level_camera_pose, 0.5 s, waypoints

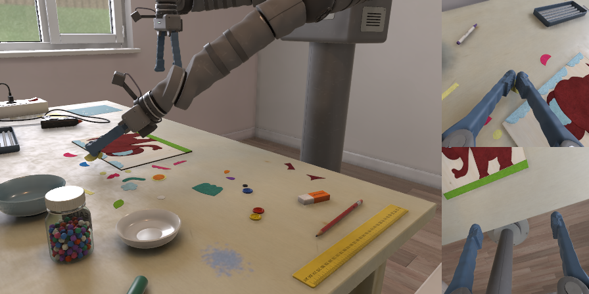R -162 120 1152, 0 100 0, -53 0 85, 124. L -292 264 806, -82 58 6, 7 0 100, 2. Camera 314, 0 31 95, 100 -1 0
R460530538500600500447500585124 L427566452418558506507500600002

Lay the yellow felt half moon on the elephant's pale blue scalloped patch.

L434564466419557509511500599005
